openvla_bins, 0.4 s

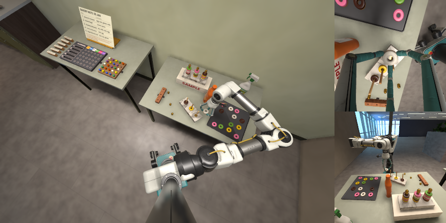R 327 -3 940, 1 36 93, -75 62 -23, 39, tips 0 -27 199, 22 12 199, -23 13 199. Base. Camera 1039, -1 -37 -93

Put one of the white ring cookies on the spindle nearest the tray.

104 127 134 128 128 128 36 128 128 128 128 128 128 128 128 128 128 128 128
